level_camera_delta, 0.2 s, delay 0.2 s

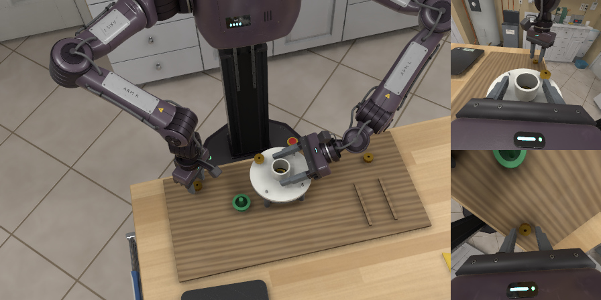R -192 1324 715, 0 100 0, -50 0 -86, 40. L 45 1252 709, -92 34 -17, -18 0 98, 72. Base. Camera 1366, -7 85 52, 100 8 0

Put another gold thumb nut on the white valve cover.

R500516501500500500500 L500500500 B500500500
